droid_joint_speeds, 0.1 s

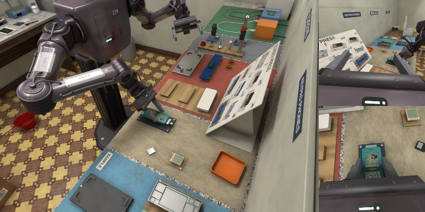R joints 77 54 -95 128 -59 -50 -37, 473 -138 48, 64 8 -77, 12 -99 0, 51. L joints -26 41 39 138 -50 18 -129, 427 195 267, 63 -78 -7, -77 -61 -18, 110. Torso joints 659. Base. Camera 844 -577 712, -43 53 -73, 81 58 -6

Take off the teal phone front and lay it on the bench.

[0.00, -0.03, 0.00, -0.04, -0.02, 0.02, 0.01, 0.90, 0.00, 0.00, -0.01, -0.01, 0.00, 0.00, 0.00, 0.00, 0.000, 0.000, 0.000, 0.00]
